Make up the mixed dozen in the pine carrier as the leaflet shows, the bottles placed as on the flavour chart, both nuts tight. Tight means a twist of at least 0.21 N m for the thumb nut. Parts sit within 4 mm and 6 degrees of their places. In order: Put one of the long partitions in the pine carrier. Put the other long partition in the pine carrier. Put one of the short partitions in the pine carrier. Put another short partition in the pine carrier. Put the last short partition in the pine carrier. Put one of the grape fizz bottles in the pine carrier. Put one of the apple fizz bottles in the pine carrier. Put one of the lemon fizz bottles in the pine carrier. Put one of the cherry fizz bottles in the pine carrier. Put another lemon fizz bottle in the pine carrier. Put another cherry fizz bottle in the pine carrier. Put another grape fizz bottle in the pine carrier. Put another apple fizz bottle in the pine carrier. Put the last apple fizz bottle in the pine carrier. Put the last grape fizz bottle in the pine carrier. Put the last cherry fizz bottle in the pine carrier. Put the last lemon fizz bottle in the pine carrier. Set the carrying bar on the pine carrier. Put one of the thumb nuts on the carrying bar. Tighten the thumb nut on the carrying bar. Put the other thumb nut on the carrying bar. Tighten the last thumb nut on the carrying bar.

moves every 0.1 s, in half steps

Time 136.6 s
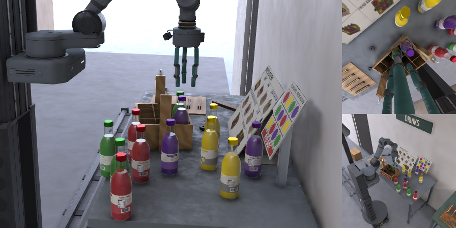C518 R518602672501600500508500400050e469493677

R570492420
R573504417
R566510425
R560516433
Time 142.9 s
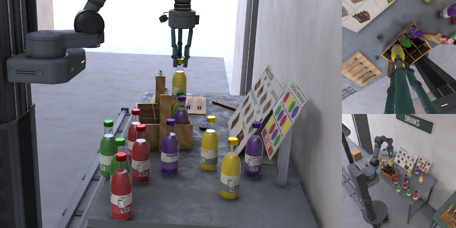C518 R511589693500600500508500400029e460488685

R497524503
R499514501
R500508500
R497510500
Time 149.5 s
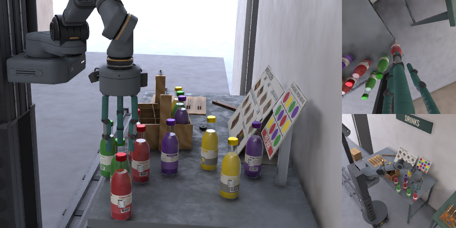C518 R469607531500600500508500400050e446512581

R501516501
R502534504
R502546504
R503546503
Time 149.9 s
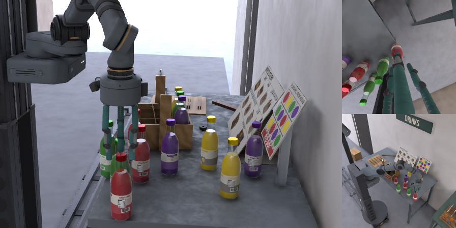C518 R469615532500600500508500400050e447515580

R503536503
R501520501
R500510500
hold
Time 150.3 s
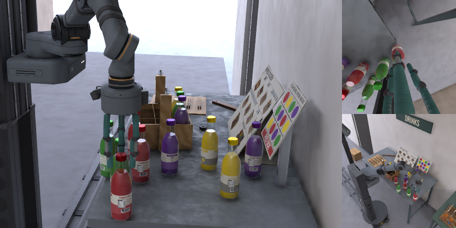C518 R469619532500600500508500400050e448517579

hold
hold
R500498500500500500460
R500498500500500500460
R500500500500500500460
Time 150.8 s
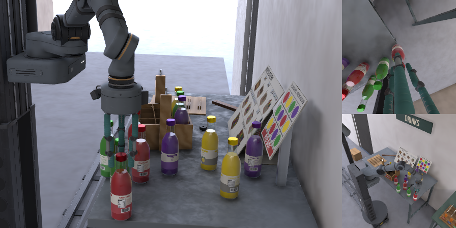C518 R469619532500600500508500400038e448517579

R500500500500500500460
R500500500500500500466
hold
hold
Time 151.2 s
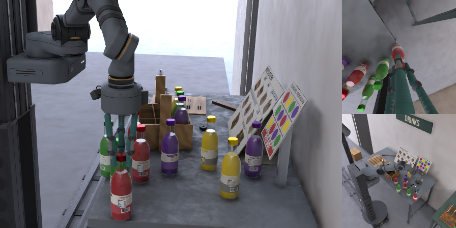C518 R469619532500600500508500400029e448517579

hold
R500488500
R500464500
R499434499
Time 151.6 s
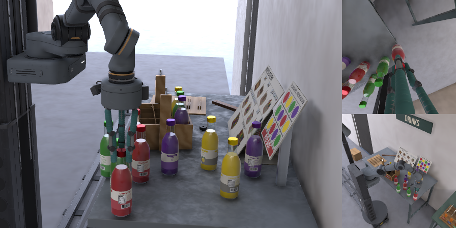C518 R470616532500600500508500400029e447515580

R499410499
R500390500
R503378500
R503376506
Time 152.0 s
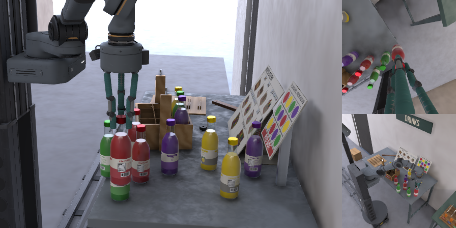C518 R469590532499600500508500400029e444507584

R505378515
R510386539
R517402569
R524422594
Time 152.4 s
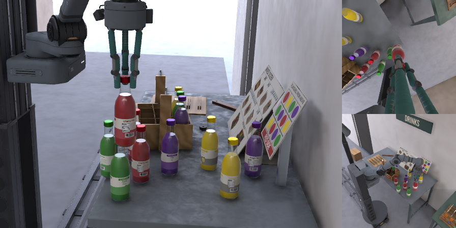C518 R471569540500600500508500400029e442499592

R526436610
R526448615
R526458618
R526466621e500466593
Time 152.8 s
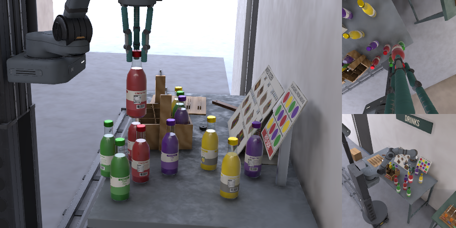C518 R477557565500600499508499400029e441488612

R527472622
R529476624
R527478625
R526482624
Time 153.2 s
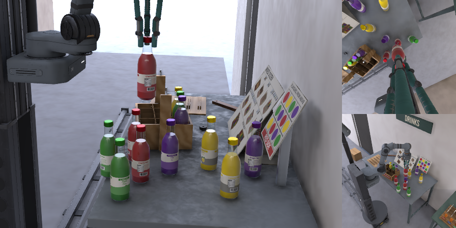C518 R483552591500600499508499400029e440482631

R526484624
R527486625
R527488625
R529488624
